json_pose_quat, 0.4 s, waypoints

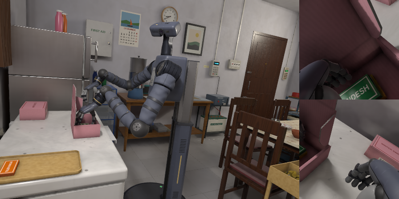R 517 -130 979, -12 22 -97, 88 47 -1, 49, tips 15 15 124, 21 79 126, 3 79 126, -13 79 122, -27 81 109. L 504 120 897, 0 0 -100, -95 -31 0, 65, tips 15 -6 124, 21 -87 126, 4 -86 125, -13 -88 122, -28 -90 109. Base. Camera 313 1218 1281, -15 -97 -19, -99 13 10
{"right": {"position": [0.517, -0.130, 0.979], "rotation": [0.111, -0.513, -0.849, -0.062], "gripper": 0.049, "thumb": [0.015, 0.015, 0.124], "index": [0.021, 0.079, 0.126], "middle": [0.003, 0.079, 0.126], "ring": [-0.013, 0.079, 0.122], "little": [-0.027, 0.081, 0.109]}, "left": {"position": [0.504, 0.120, 0.897], "rotation": [0.002, 0.808, -0.589, 0.001], "gripper": 0.065, "thumb": [0.015, -0.006, 0.124], "index": [0.021, -0.087, 0.126], "middle": [0.004, -0.086, 0.125], "ring": [-0.013, -0.088, 0.122], "little": [-0.028, -0.090, 0.109]}, "base": [0.000, 0.000, 0.000]}

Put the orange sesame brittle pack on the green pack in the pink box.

{"right": {"position": [0.517, -0.130, 0.980], "middle": [0.004, 0.079, 0.125], "little": [-0.027, 0.082, 0.109]}, "left": {"position": [0.491, 0.153, 0.952]}}
